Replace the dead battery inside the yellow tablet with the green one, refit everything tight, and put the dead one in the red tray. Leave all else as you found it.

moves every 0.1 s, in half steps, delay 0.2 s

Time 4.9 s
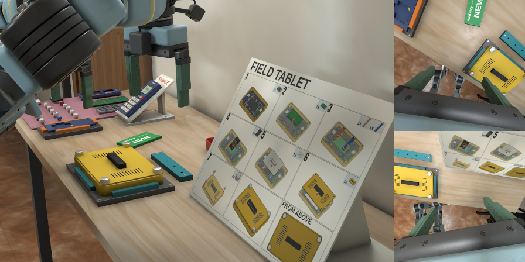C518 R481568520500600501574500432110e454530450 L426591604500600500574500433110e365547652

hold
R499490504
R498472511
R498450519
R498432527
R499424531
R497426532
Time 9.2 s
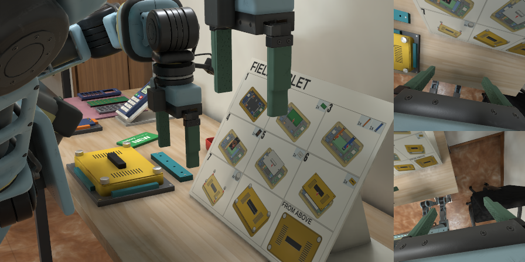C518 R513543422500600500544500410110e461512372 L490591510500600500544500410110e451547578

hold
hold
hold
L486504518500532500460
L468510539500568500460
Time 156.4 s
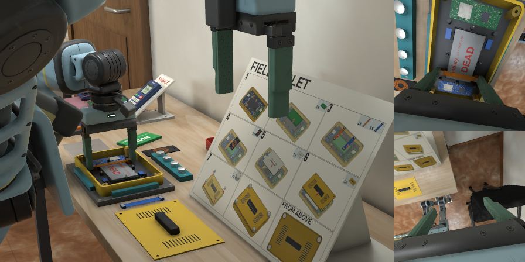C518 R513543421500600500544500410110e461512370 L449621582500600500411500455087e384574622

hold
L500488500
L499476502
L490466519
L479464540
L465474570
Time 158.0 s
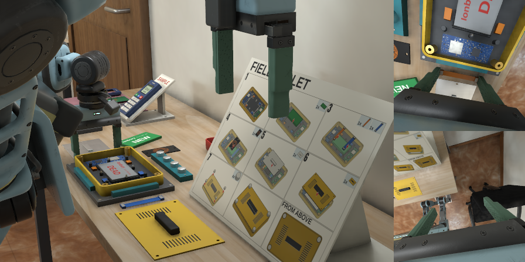C518 R513543421500600500544500410110e461512370 L437626605500600500410500456087e361572620

L500504500500500500510
L500504500500500500509
hold
hold
L502498500
L502476500
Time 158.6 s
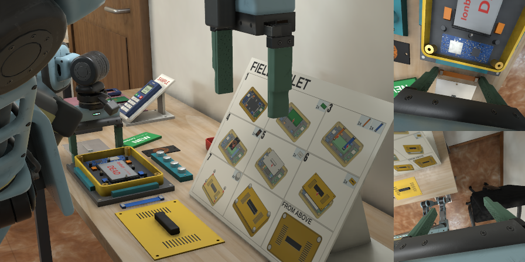C518 R513543421500600500544500410110e461512370 L437626605501600500410501456095e361572620

L502452500
L506438490
L512440474500500500472e524488507
L528458446e554490510
L542480418e575500513
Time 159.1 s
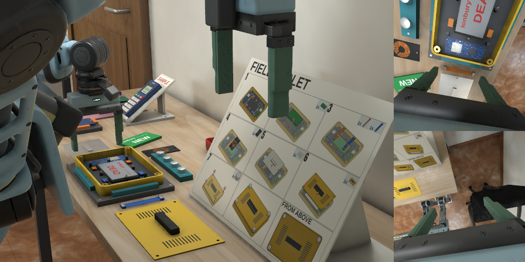C518 R513543421500600500544500410110e461511370 L439615603500600500410500456095e364571620

L547494406e595504508
L548500408e597504503
L538510425
L524514447500500500500
L512508474
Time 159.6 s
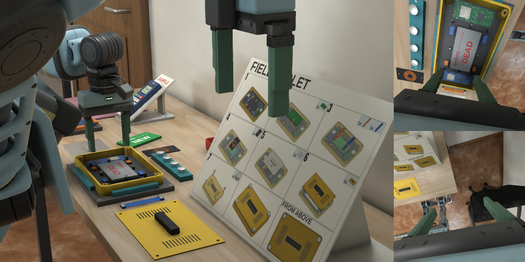C518 R513543421500600500544500410110e460511370 L449612582500600500410500456068e382571622

L504504493
hold
L500500500
L500502500
L500512500
L500524500
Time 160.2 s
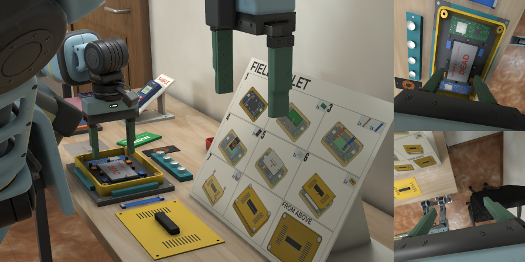C518 R513543421500600500544500410110e461511370 L452614577500600500410500456068e390572622

L500528500
L500528500
L500524500
L500518500
L500510500
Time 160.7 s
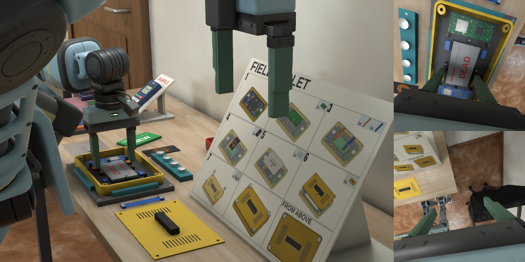C518 R513543421500600500544500410110e461512370 L452620577500600500410500456068e389574622

hold
hold
L500500500500502500480
hold
hold
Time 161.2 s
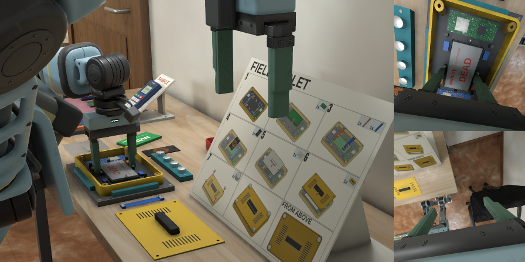C518 R513543421500600500544500410110e461512370 L452622577500600500410500456068e389575622

hold
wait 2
L500490500
L502478501
L512462505
L526454512
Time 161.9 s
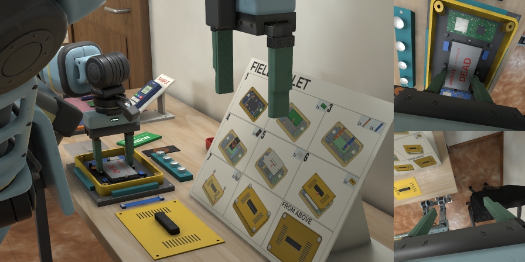C518 R513543421500600500544500410110e461512370 L452621577500600500410500456057e389575622

L554464526500502500500e540484495
L581480538e550490494
L593494544500504500500e559496490
L595500545
L595500545501504498500
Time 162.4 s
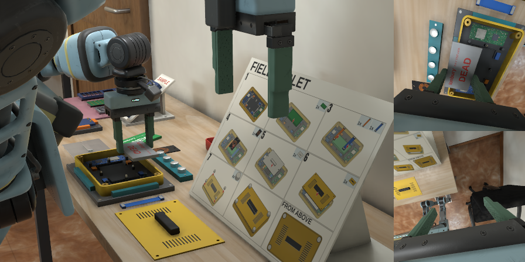C518 R513543421500600500544500410110e461512370 L465613583500600500410500457057e397572621

L595500545
L595500545500504500500
L596500547e573488468
L596502547501504498500
L595500545
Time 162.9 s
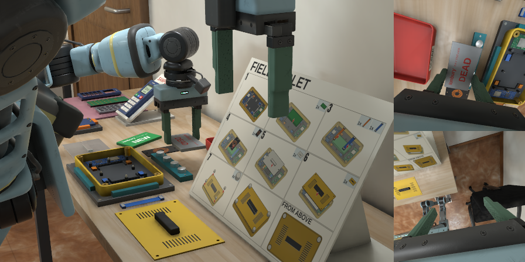C518 R513543421500600500544500410110e461512371 L490613595499600499408499461057e415572615

L588502541501502498500
L581504538502502500500
L568510533502504500500
L551518525
L530518515501502498500
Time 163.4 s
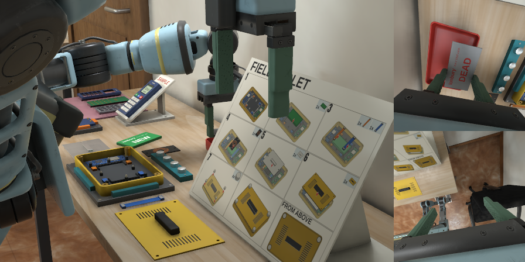C518 R513543421500600500544500410110e461512370 L513613606499600499407499463057e435569602

L512510507
hold
hold
L500502500
L500514498
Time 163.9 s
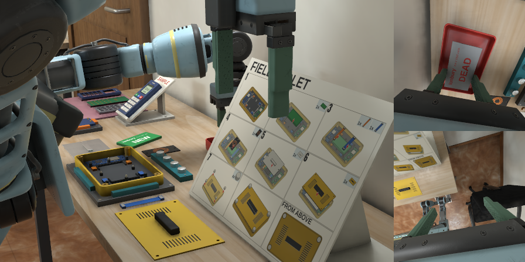C518 R513543421500600500544500410110e461512370 L519616608500600500407500464057e443569595

L497528497
L498536499500502500500
L500536500
L500528500
L500520498
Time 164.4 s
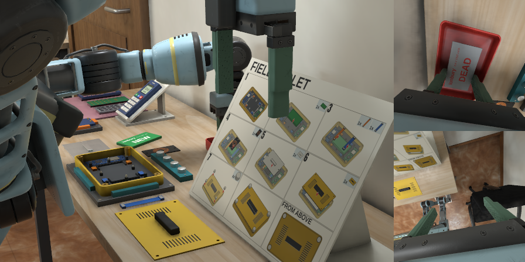C518 R513543421500600500544500410110e461512370 L519622608500600500406500465057e442572595

L500510500
hold
hold
L500500500
hold
hold
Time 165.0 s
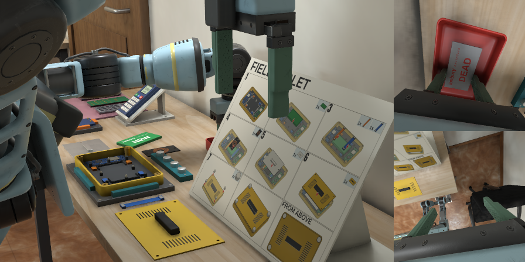C518 R513543421500600500544500410110e461512370 L519625608500600500406500465057e442574595

hold
L500502500500500500510
L500502500500500500509
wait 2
L500498500
L500480500
L498456500498498500514
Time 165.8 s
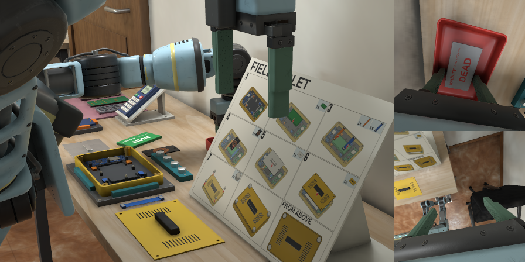C518 R513543421500600500544500410110e461512370 L519625608500600500406500465066e442574595

L485442506500482500500
L466444514500458500500
L437460528500434500500
L410482536500416500500e410504571
L394496540500406500500e400508571
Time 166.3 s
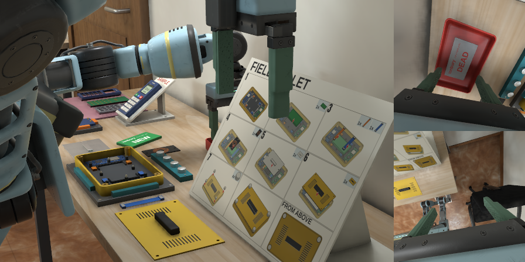C518 R513543421500600500544500410110e461512370 L515614609500600500412500452080e439570599

L392500540498404500500e395510560
L392500540498404500500
L392500540499404502500
L390502541500402502500
L392502540500404500500
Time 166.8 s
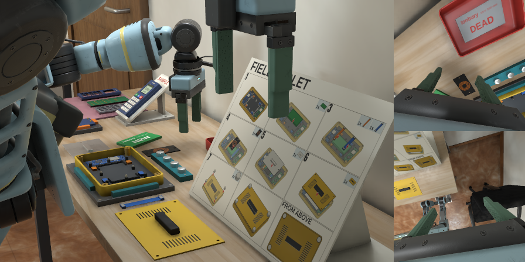C518 R513543421500600500544500410110e461512370 L489612620501600500477501403080e413572616

L396506539500404500500e397500517
L402514538498406500500e401496509
L428528527498428500500e431498504
L460538514498456500500
L487530505500480502500
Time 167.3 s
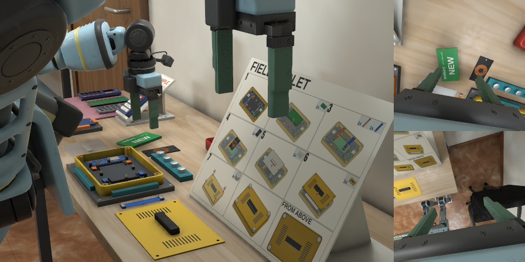C518 R513543421500600500544500410110e461512370 L459614632501600500567500426080e382573622

L497514503
L500502500
hold
hold
L500508498
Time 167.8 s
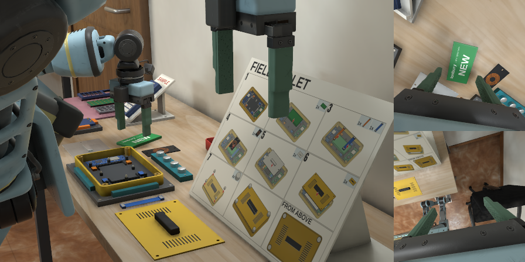C518 R513543421500600500544500410110e461512370 L456619633500600500576500436080e380574622

L500520498498498500500
L500526500
L500524500
L500520500
L500516500
L500510500
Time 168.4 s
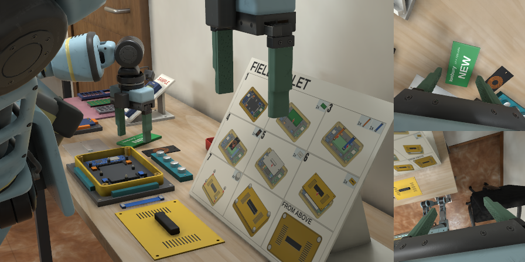C518 R513543421500600500544500410110e461512370 L456624633500600500577500436080e380575622

hold
hold
L500500500500500500468
hold
hold
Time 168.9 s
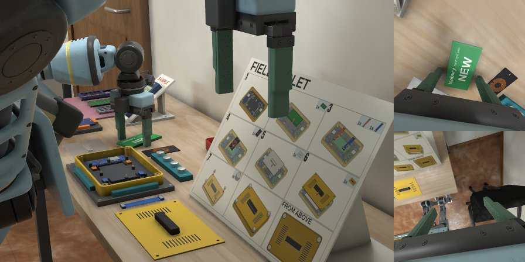C518 R513543421500600500544500410110e461512370 L456626633500600500577500436080e380576622

hold
hold
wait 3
L500482500
L500460500
L502442500501502498500
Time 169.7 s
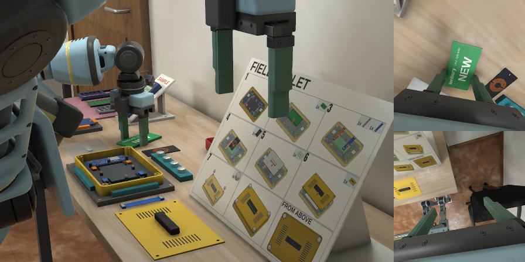C518 R513543421500600500544500410110e461512370 L456626633500600500577500436057e380576622

L500438492500510500500
L496450466500540500500
L495468435500574500500
L493484411500594500500e492494500
L494494399499600502500e498494500
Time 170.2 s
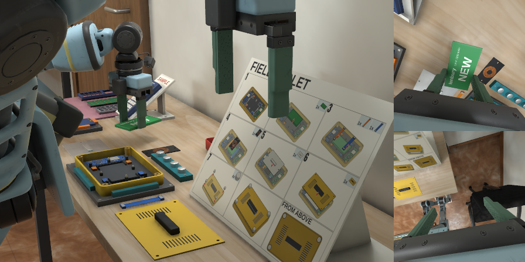C518 R513543421500600500544500410110e461512370 L456613630500600500568500427057e380573622

L493500395499600502500
L492502391498600500500
L493500393498602500500
L493500393498602500500
L494504397498600500500e537502499
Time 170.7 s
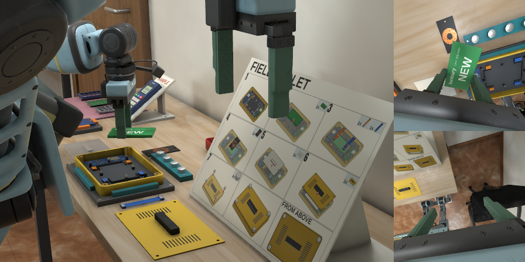C518 R513543421500600500544500410110e461512370 L454611604500600500484500401057e380573622

L494510407498596500500e539502499
L495520435498572500500
L497528464498544500500
L499520486500520500500
L499508496500506500500
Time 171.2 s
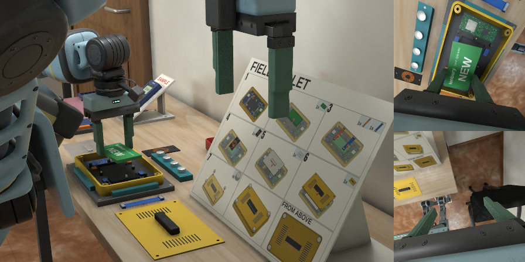C518 R513543421500600500544500410110e461512371 L452613579500600500415500448057e389574622

L500500500
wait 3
L502500500
L502504500
L500508500
L500508500
